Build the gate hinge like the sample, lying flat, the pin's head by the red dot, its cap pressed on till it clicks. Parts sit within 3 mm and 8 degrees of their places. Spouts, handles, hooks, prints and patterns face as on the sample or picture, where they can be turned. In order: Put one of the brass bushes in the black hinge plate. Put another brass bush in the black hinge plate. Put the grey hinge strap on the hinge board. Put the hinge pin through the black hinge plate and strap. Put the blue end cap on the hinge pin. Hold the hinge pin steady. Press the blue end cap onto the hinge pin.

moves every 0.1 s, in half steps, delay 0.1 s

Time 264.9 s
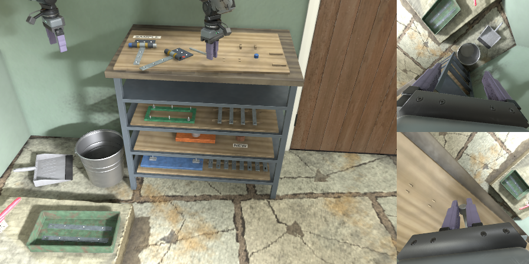C539 R508676598500600499432500427019e505575522 L348669611500600500435500576094e344561540

R463540473502510500500
R482542488500504500500
R497538497
R502524500
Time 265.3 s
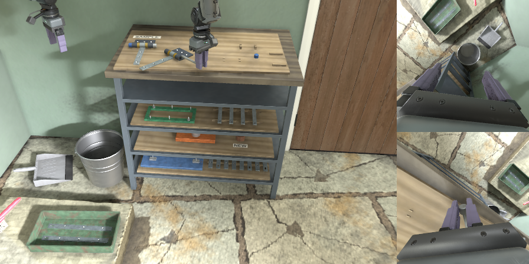C539 R501685592500600500427500432019e506575522 L348669611500600500435500576094e344561540

hold
hold
R492498506
R484498515
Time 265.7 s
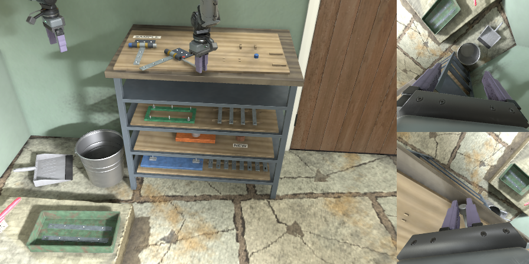C539 R501687593500600500427500432019e505576523 L348669611500600500435500576094e344561540

R481500518
R481500518
R481500522
R478500526
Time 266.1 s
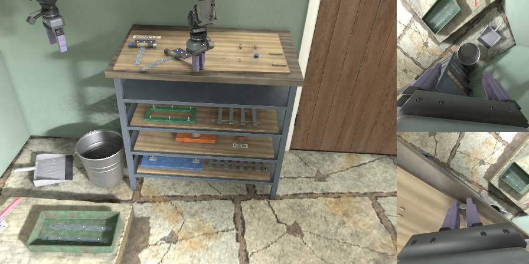C539 R497687597501600500427500432019e504578526 L348669611500600500435500576094e344561540

R473498527
R473498529
R473500529
R472500531501500502500
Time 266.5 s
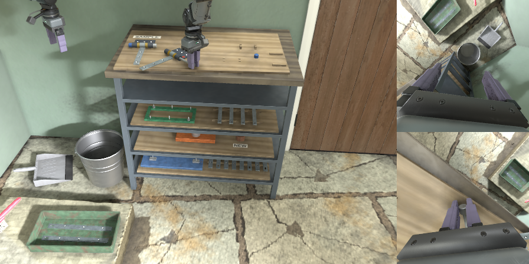C539 R491687603501600500427500432019e503581530 L348669611500600500435500576094e344561540

R473498529
R473498529
R472500531
R473500529
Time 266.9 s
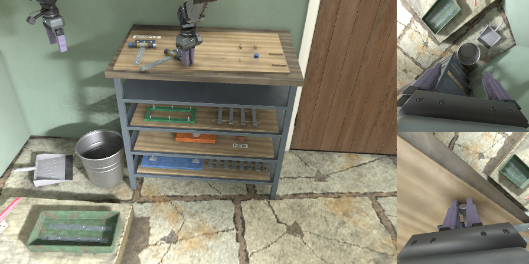C539 R485686609500600500427500432019e501584535 L348669611500600500435500576094e344561540

R476500525
R481500522500500500517
R489500514
hold
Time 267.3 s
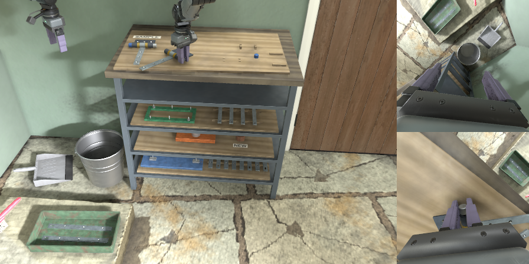C539 R480687615500600500427500432019e500586539 L348669611500600500435500576094e344561540

hold
hold
hold
hold
hold
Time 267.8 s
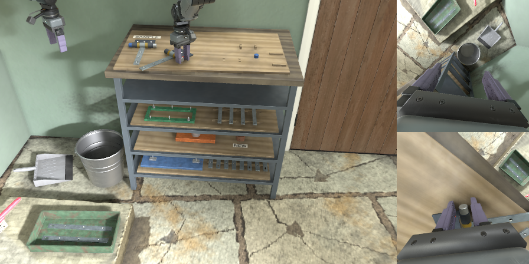C539 R480687615500600500427500432036e500586539 L348669611500600500435500576094e344561540

R500476500
R506454499499498496500
R544450504500488484500
R585456514499476469500
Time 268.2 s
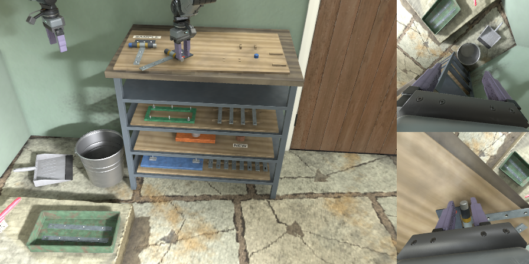C539 R484679615505600500430504429036e505584537 L348669611500600500435500576094e344561540

R614474520495468458500
R629492520493464451500
R637500519489464448500
R639500520484464447500
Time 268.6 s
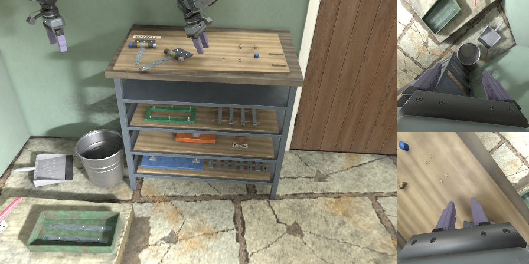C539 R512675619540592501456521413036e533578554 L348669611500600500435500576094e344561540

R637498519479466448500
R635496519479468450500
R632496516475470449500
R627494517473474449500
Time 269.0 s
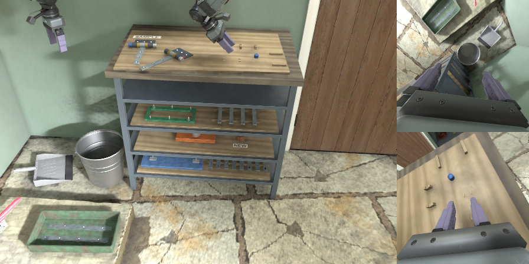C539 R543675623573568502487516402036e543571575 L348669611500600500435500576094e344561540

R609496519475480455500
R589500514478486464500
R555510509485490478500
R528516504491494488500
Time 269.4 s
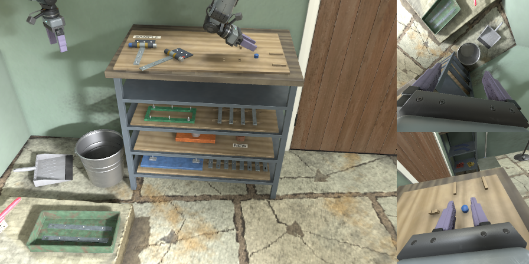C539 R563675627589546502502502400036e541572587 L348669611500600500435500576094e344561540

R510512500
hold
hold
hold
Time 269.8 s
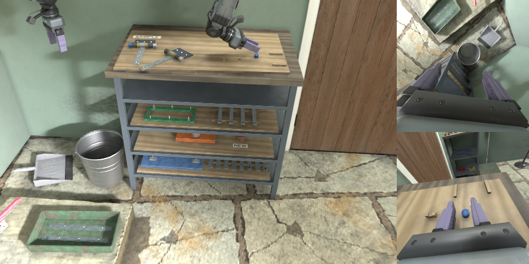C539 R565676627590544502503500400036e539573588 L348669611500600500435500576094e344561540

hold
hold
R500518500
R500534500
R498538500
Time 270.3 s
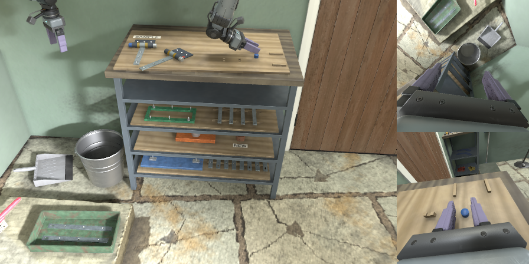C539 R565680627590544502503500400036e536575589 L348669611500600500435500576094e344561540

R500530500
R500516500
R500504500500500500500
hold
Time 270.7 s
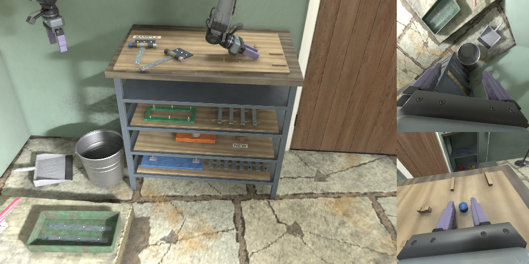C539 R565684627590544502503500400036e531578590 L348669611500600500435500576094e344561540

R500500500500500500464
hold
hold
R500502500
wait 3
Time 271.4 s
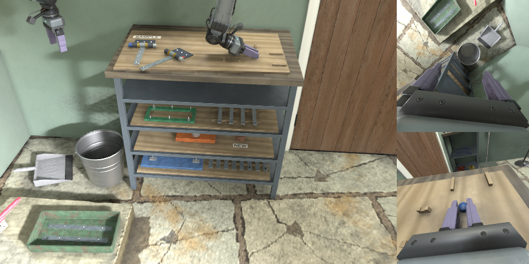C539 R565684627590544502503500400019e531578590 L348669611500600500435500576094e344561540

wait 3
R500478500
R494456501496498501500
R464450506476492507500
R423458513453482516500
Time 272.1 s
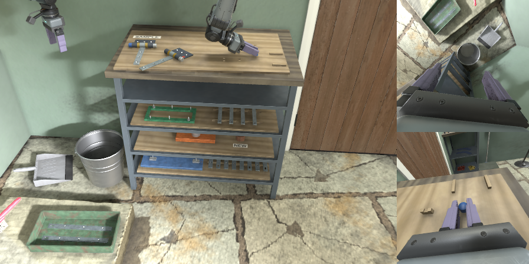C539 R563678627589545502504496400019e538574588 L348669611500600500435500576094e344561540

R393476518437472522500
R381494518431466525500
R373504518428462528500
R370504519429458531500
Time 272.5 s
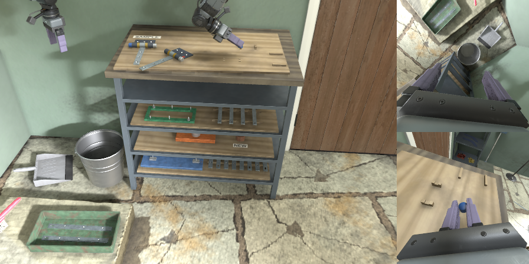C539 R539674631580560495530453417019e533578585 L348669611500600500435500576094e344561540

R373504518433454534500
R373504518437452535500
R373502518439450535500
R373502518440448537500
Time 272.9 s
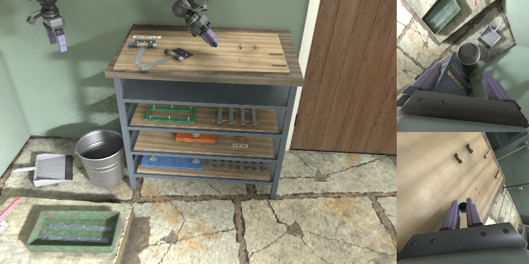C539 R510675635565574487567435465019e516587584 L348669611500600500435500576094e344561540

R373502518446446539500e407526513
R373502518449444542500e407518522
R373502518451442542500e405508531
R373500518455442543500
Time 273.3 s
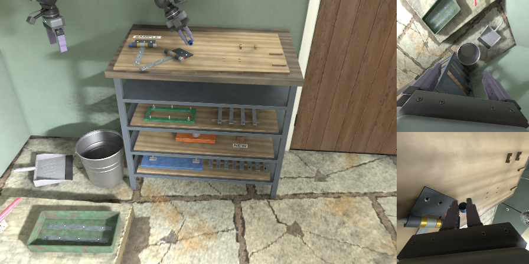C539 R482675639548585477587457523019e495591589 L348669611500600500435500576094e344561540

R383504516461446542500
R400510516469452538500
R430526510479466528500
R457542507488480518500
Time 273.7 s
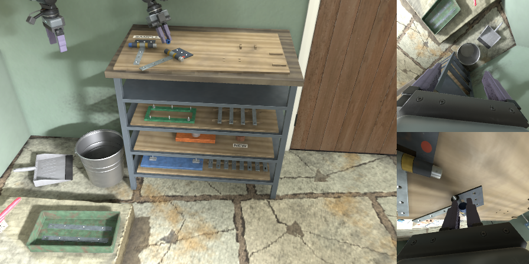C539 R458677642533589469577494563019e481588602 L348669611500600500435500576094e344561540

R483546502
R498538501500498502500
R502522500
R502506500
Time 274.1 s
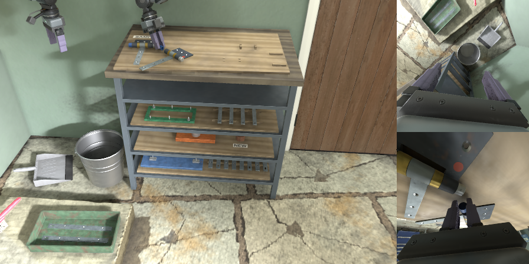C539 R454686643530590467573500568019e479585609 L348669611500600500435500576094e344561540

hold
hold
hold
hold
R508500494
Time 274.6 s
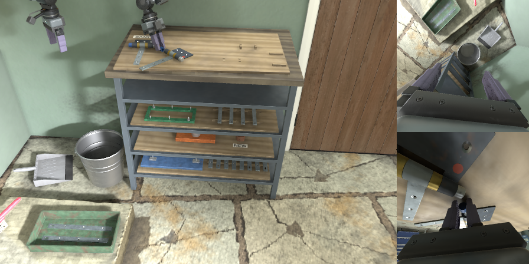C539 R454686643530590468573500568019e480585609 L348669611500600500435500576094e344561540

R513498487
R514500485
R511500488
R510500490
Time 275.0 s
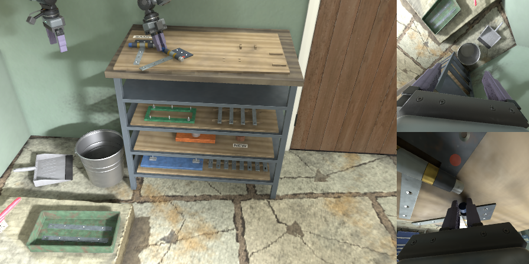C539 R457686640530590468573500568019e482586606 L348669611500600500435500576094e344561540

R510500490500500500512
R506500493
hold
hold
